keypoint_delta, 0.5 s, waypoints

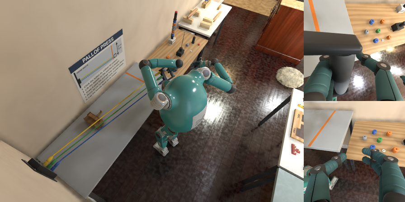R 471 1239 1335, -76 57 30, 36 0 93, 36, tips 0 -27 145, 12 25 146, -12 26 146. L 227 1184 1226, -19 82 54, 76 -23 61, 7, tips 0 12 145, 12 -11 147, -12 -12 147. Base. Camera 1405, 4 81 58, 100 -4 0

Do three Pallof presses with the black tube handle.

R500500500502500504499500496t500501500i500500500m500499500 L483499533477496499489491506t500500500i500507498m500520493 B500500500
